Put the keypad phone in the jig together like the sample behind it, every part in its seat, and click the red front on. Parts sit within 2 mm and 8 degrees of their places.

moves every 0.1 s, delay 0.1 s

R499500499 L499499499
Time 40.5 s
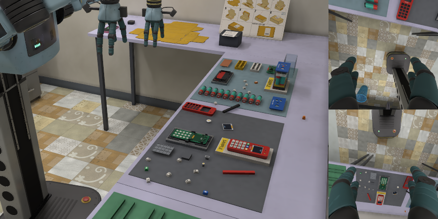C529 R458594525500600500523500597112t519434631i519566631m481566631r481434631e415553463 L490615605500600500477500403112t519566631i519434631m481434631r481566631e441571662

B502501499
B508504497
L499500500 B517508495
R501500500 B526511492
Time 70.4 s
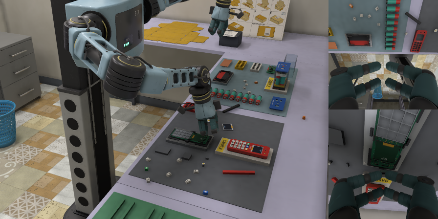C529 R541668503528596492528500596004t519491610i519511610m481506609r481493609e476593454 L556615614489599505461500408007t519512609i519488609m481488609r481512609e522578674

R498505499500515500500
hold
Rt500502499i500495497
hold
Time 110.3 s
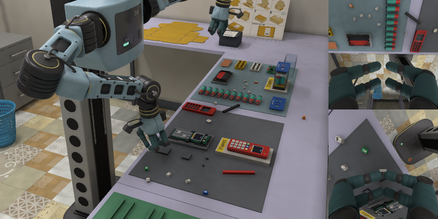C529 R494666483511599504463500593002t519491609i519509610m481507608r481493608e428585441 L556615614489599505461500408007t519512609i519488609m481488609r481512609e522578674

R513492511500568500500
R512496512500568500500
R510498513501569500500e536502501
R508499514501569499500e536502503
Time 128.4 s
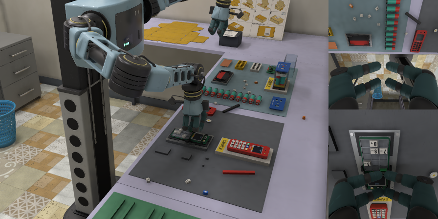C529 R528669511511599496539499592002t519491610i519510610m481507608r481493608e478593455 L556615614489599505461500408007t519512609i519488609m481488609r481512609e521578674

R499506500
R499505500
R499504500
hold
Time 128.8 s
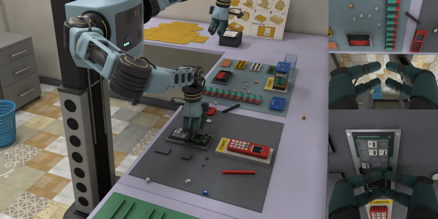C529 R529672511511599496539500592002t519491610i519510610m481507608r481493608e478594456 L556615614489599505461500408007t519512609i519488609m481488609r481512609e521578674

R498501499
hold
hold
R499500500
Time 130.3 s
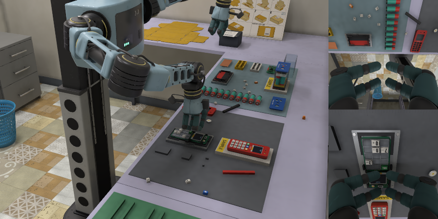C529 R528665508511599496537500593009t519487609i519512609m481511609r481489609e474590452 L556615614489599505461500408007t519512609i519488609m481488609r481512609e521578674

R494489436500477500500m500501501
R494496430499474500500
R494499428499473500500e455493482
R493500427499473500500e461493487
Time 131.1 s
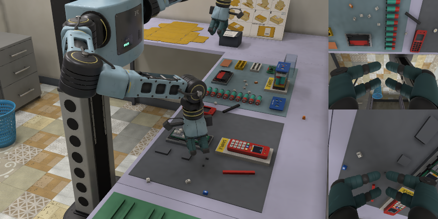C529 R525662461512599504476499597008t519488609i519512609m481512609r481488609e447586441 L556615614489599505461500408007t519512609i519488609m481488609r481512609e521578674

R496520475499481499500
R498516489499488500500
R499509497
R499502500
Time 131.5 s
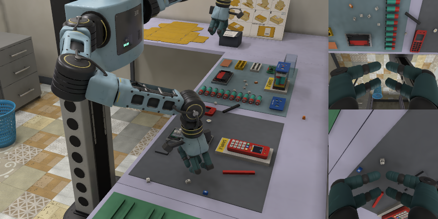C529 R524668454511599505459500591008t519488609i519512609m481512609r481488609e446588441 L556615614489599505461500408007t519512609i519488609m481488609r481512609e521578674

hold
hold
hold
R497511500500499500500
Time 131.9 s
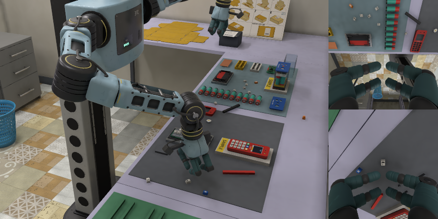C529 R524668454511599505459500591008t519488609i519512609m481512609r481488609e446588441 L556615614489599505461500408007t519512609i519488609m481488609r481512609e521578674

R495522499500498500500
R495526499
R497521500
R498512500
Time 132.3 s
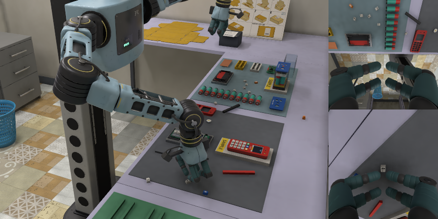C529 R523676454511599505457500590008t519488609i519512609m481512609r481488609e447590441 L556615614489599505461500408007t519512609i519488609m481488609r481512609e521578674

hold
hold
R499500501
hold
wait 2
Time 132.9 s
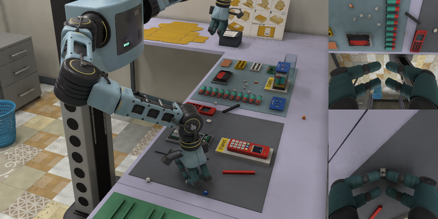C529 R523677454511599505457500590008t519488609i519512609m481512609r481488609e447591442 L556615614489599505461500408007t519512609i519488609m481488609r481512609e521578674

Rt500505500i500495500m500495500r500505500
hold
Rt500505500i500495500m500495499
Rt500505500i500495500m500495499r500505500
Rt500501500i500499499m500498499r500501500
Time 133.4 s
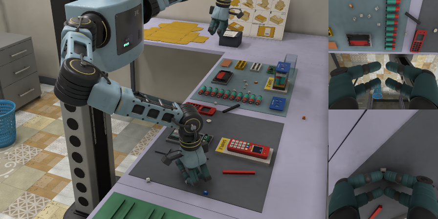C529 R523677454511599505457500590000t519492609i519508609m481508609r481493609e447591442 L556615614489599505461500408007t519512609i519488609m481488609r481512609e521578674

R499500500t500501499i500498498r500501499
Rt500501498m500499498
Rt500502498i500496498m500497498r500503498
hold
hold
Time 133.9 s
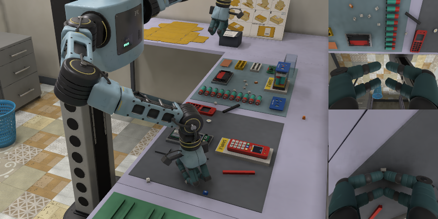C529 R523677454511599505457500590000t519493609i519508609m481507609r481494608e447591442 L556615614489599505461500408007t519512609i519488609m481488609r481512609e521578674

R499490500
R499479501500501500500e498491499
R500465506500511500500e495486498
R501458514500525500500r500502499
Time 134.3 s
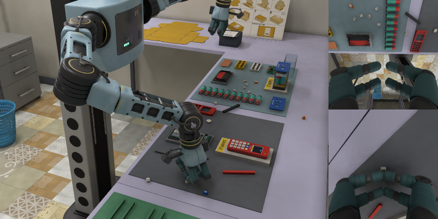C529 R523673454511599505458500591000t519494608i519507609m481507609r481494608e446588441 L556615614489599505461500408007t519512609i519488609m481488609r481512609e521577674

R500465530500543500500
R500475545500556500500
R499488556501564500500
R498495561501567500500e530502506
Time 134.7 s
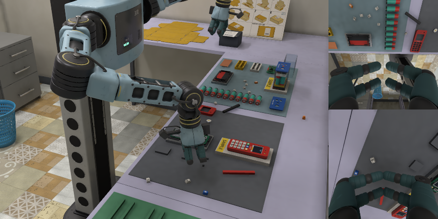C529 R523662467512599498516500599000t519494608i519506609m481506609r481494609e448586441 L556615614489599505461500408007t519512609i519488609m481488609r481512609e521578674

R495499563501568500500e537503509
R493499565501568500500e543503513
R491500566500568500500
R490500567500568500500
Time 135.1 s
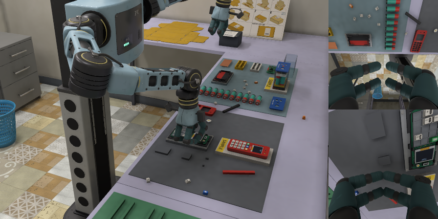C529 R521661488507599490581500558000t519494608i519506609m481506609r481494609e461587445 L556615614489599505461500408007t519512609i519488609m481488609r481512609e521578674

R488506565501568500500
R488511558501567499500
R489519541501559499500e527520521
R491522524501547500500
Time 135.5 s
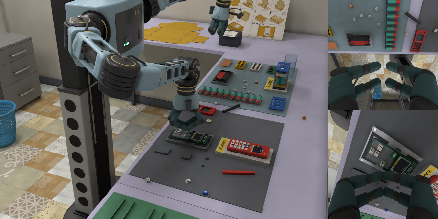C529 R518664507499599488600500494000t519494608i519506609m481506609r481494609e475594454 L556615614489599505461500408007t519512609i519488609m481488609r481512609e521578674

R494517509501529500500m500498499
Rr500501499
R499503500
R499501500500501500500
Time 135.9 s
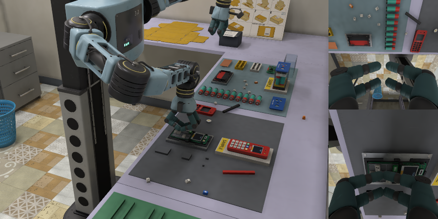C529 R516669511495599489592500462000t519494608i519506609m481507609r481494609e477597455 L556615614489599505461500408007t519512609i519488609m481488609r481512609e521578674

R499500500
hold
R499494498t500501500i500499499m500499499r500501499
R499485497t500498500i500502499m500502499r500498499
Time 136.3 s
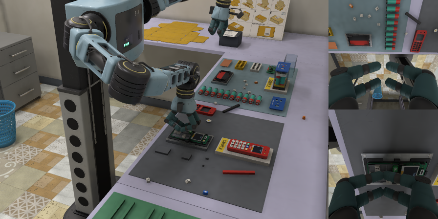C529 R516669511495599489592500461000t519493608i519506609m481506609r481493609e477597455 L556615614489599505461500408007t519512609i519488609m481488609r481512609e521578674

R499479486500497499500t500495500i500505500m500505500r500495500
R500478468500493500500t500494500i500506500m500506500r500494500
R502483448500486500500
R503490431500479500500t500498500i500502500m500502500r500498500
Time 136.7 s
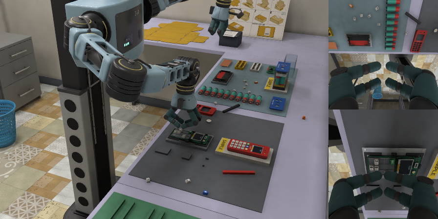C529 R517662502496599489595500468008t519488609i519512609m481512609r481488609e471593451 L556615614489599504461500408007t519512609i519488609m481488609r481512609e521578674

R504496422500474500500
R503499419500472500500e455489481
R504499419500472500500e458490485
R504499419499472500500e464489489
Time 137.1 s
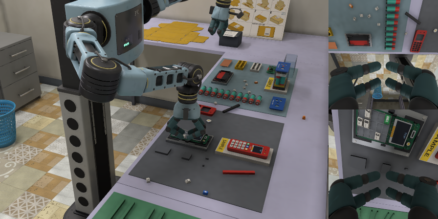C529 R518661476499599489600500498009t519488609i519512609m481512609r481488609e455589443 L556615614489599505461500408007t519512609i519488609m481488609r481512609e521578674

R504502422499472500500
R504506427499472500500
R504512441499474500500
R503519462499478499500
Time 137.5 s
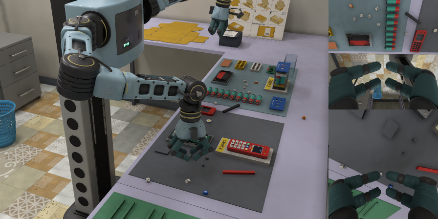C529 R520662453502599490597500526009t519488609i519512609m481512609r481488609e446587441 L556615614489599505461500408007t519512609i519488609m481488609r481512609e521578674

R502520481499484499500
R500514494
R500506499499496500500
hold
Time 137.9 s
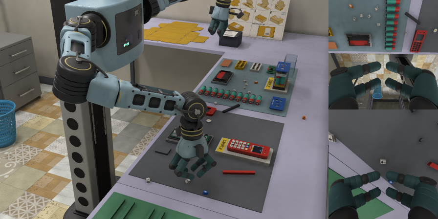C529 R521668446505599490590500543009t519488609i519512609m481512609r481488609e446589441 L556615614489599505461500408007t519512609i519488609m481488609r481512609e521578674

hold
hold
R498511504500502499500
R497522506500503499500
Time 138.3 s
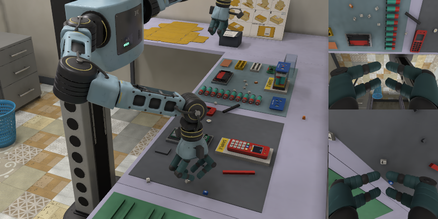C529 R521669446505599489590500543009t519488609i519512609m481512609r481488609e446589441 L556615614489599505461500408007t519512609i519488609m481488609r481512609e521578674

R497526506
R497521503
R499512502
hold
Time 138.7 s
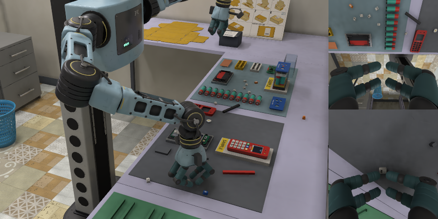C529 R520677448505599489591500541009t519488609i519512609m481512609r481488609e448592442 L556615614489599505461500408007t519512609i519488609m481488609r481512609e521578674

R499501500
hold
hold
Rt500504500i500495500m500495500r500505500
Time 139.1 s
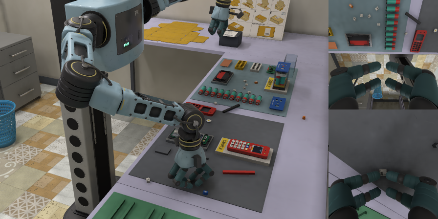C529 R520677448505599489591500541008t519488609i519512609m481512609r481488609e448592442 L556615614489599505461500408007t519512609i519488609m481488609r481512609e521578674

hold
Rt500504500
Rt500499500i500501500m500495500r500505500
Rt500501500i500499499m500499500r500501500
Rt500501499i500497498m500499499r500501499
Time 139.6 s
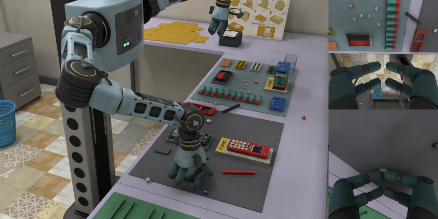C529 R520677448505599489591500541003t519490609i519509609m481507608r481493608e448592442 L556615614489599505461500408007t519512609i519488609m481488609r481512609e521578674

Rm500499498
Rt500502499
Rr500501499
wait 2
R499490500
R499479502500502500500
R498465507500512500500
R495459517500525500500e497486498
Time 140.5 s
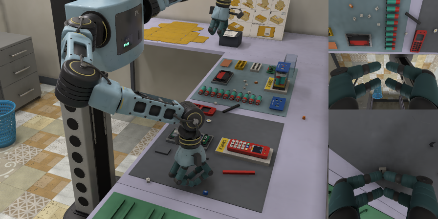C529 R520673448505599489592500540000t519492608i519507608m481507608r481493608e446590441 L556615614489599505461500408007t519512609i519488609m481488609r481512609e521578674

R493464533500541500500i500499500
R494479531500535500500m500498499
R496491521500522501500
Rr500502499
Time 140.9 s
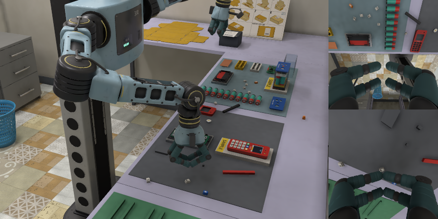C529 R518662457501599488600499503000t519492608i519507608m481507608r481493608e447588441 L556615614489599505461500408007t519512609i519488609m481488609r481512609e521578674

hold
hold
R500499493500494500500
R502500485500487500500m500499500r500501500
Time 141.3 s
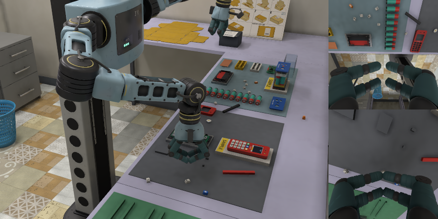C529 R518662457500599488600500499000t519492608i519507608m481506608r481493608e448588441 L556615614489599505461500408007t519512609i519488609m481488609r481512609e521578674

R504504473500478500500t500498500i500502500m500502500r500498500
R505509467500472500500t500496501i500505501m500505501r500495501
R504514473500472499500i500505501m500505501
R503517484500477499500
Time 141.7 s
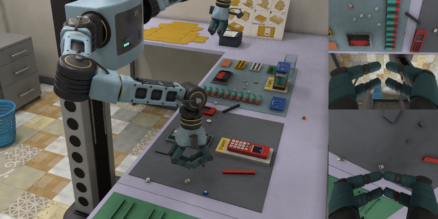C529 R520664449502599489597500524003t519490608i519509608m481509609r481491609e446588441 L556615614489599505461500408007t519512609i519488609m481488609r481512609e521578674

R501513494499485499500m500502500
hold
hold
R499499501500500500500
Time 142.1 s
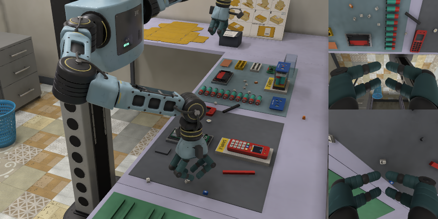C529 R521668446505599489591500541007t519488609i519512609m481512609r481488609e446589441 L556615614489599505461500408007t519512609i519488609m481488609r481512609e521578674

hold
hold
R499512503500498500500
R498524505500497500500
R497528505500497500500
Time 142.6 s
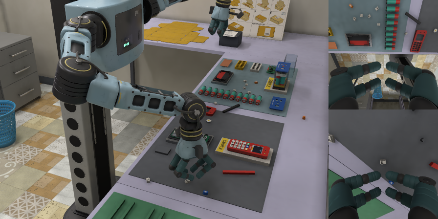C529 R520671447505599489591500542007t519488609i519512609m481512609r481488609e447590441 L556615614489599505461500408007t519512609i519488609m481488609r481512609e521578674

R498522503
hold
R499505500
R499501500
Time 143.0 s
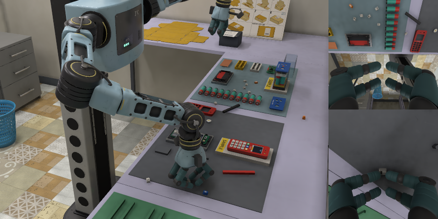C529 R520677448505599489590500543007t519488609i519512609m481512609r481488609e448592442 L556615614489599505461500408007t519512609i519488609m481488609r481512609e521578674

hold
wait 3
Rt500505500i500495500m500495500r500505500
hold
Rt500501500i500497500m500495500r500505500
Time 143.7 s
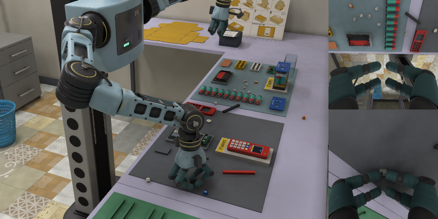C529 R520677448505599489590500543004t519490610i519511610m481509609r481491609e448592442 L556615614489599505461500408007t519512609i519488609m481488609r481512609e521578674

Rt500499499i500500499m500495500r500505500
Rt500502498i500496497m500499498r500501498
Rr500501498
hold
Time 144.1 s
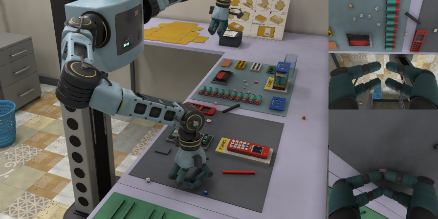C529 R520677448505599489590500543003t519491608i519510609m481507608r481493608e448592442 L556615614489599505461500408007t519512609i519488609m481488609r481512609e522578674

Ri500498499m500499499
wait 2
R499491500
R499480501500502500500
R498465507500512500500e496488498
R495457516500525500500e497486498
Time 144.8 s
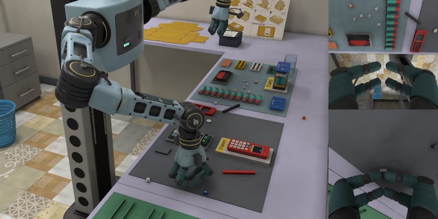C529 R520672448505599489592500540003t519491609i519510609m481507608r481493608e446591441 L556615614489599505461500408007t519512609i519488609m481488609r481512609e521578674

R492462535500543500500e506488500
R490474553500556500500
R490487568500564500500
R490495575500567500500
